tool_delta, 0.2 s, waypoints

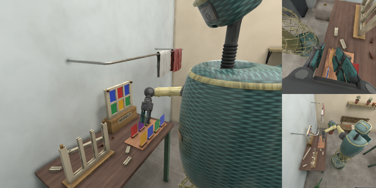R 9 584 1006, -20 82 -53, -80 17 57, 35. Base. Camera 801, -1 34 94, 100 3 0

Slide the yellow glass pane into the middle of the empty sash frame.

R476518546487507488500 B500500500
